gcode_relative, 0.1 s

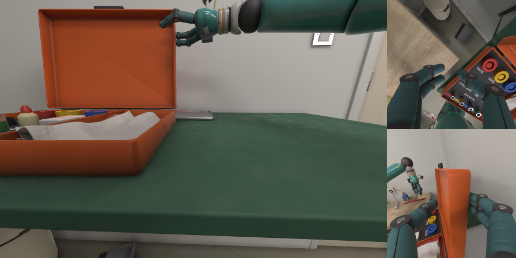R 628 183 1176, 6 100 -4, 99 -7 -13, 50, tips 0 -34 145, 12 33 146, -12 33 146. L 365 615 1069, -1 0 -100, 76 -65 -1, 25, tips 0 22 145, 12 -20 147, -12 -20 147. Base. Head 12 14. Camera 190 19 981, 95 19 -25, 20 -98 0

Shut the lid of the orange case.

T1 G91 G1 X-2.6 Y-0.3 Z0.4 A0.0 B-0.4 C0.2 S49.3
T2 G91 G1 X0.0 Y0.0 Z0.0 A0.0 B0.0 C0.0 S24.5
